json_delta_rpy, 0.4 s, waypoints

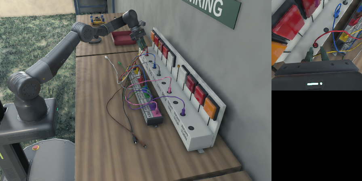R 771 329 917, 33 -42 -85, -78 -62 0, 24. Base. Camera 407 -982 1520, 19 79 -58, 97 -23 0

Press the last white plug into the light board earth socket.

{"arm": {"position": {"x": -73.5, "y": 32.7, "z": 54.2}, "rotation": {"roll": 16.2, "pitch": 12.1, "yaw": -2.9}}, "base": {"forward": -0.1, "left": 0.2, "turn_left": 0.0}}
